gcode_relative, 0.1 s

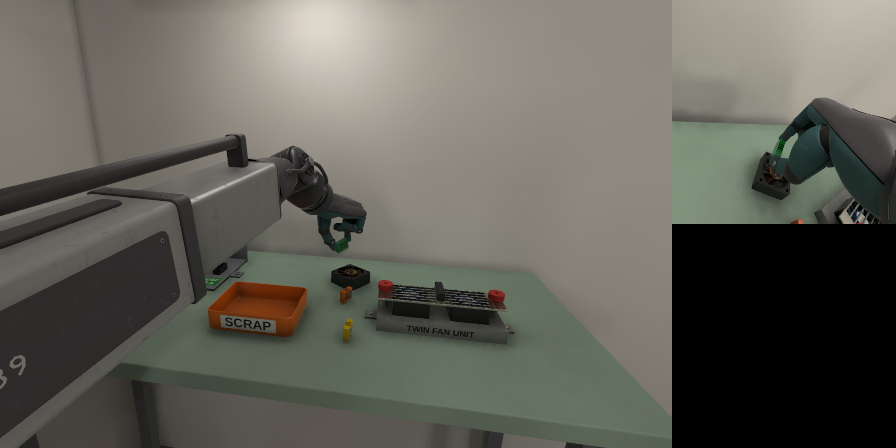R 837 -60 929, 32 -1 -95, 80 -53 28, 7, tips 15 27 122, 15 64 122, 7 33 70, -8 28 65, -17 31 56. Base. Camera 172 -242 1157, 92 27 -27, 29 -96 2

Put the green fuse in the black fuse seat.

G91 G1 X-6.2 Y22.3 Z1.1 A-0.7 B-0.4 C3.3 S0.0
